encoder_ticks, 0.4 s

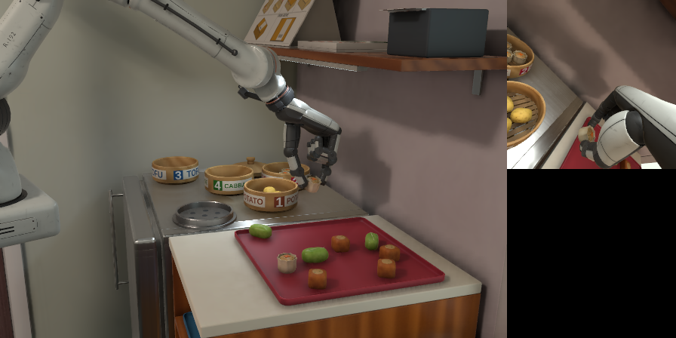R joints 33 30 92 15 23 -44, 681 -355 114, 0 -11 -99, 97 -24 2, 14, tips 21 43 176, 22 93 178, 9 63 91, -14 60 82, -31 58 74. Torso joints 536. Base. Camera -117 -1175 440, 59 77 -26, 79 -61 0
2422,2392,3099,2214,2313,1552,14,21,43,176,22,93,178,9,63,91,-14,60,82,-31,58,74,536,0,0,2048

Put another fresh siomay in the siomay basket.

2320,2411,3060,1900,2376,2049,0,22,48,175,22,88,176,9,63,91,-14,60,82,-30,57,75,536,0,0,2048
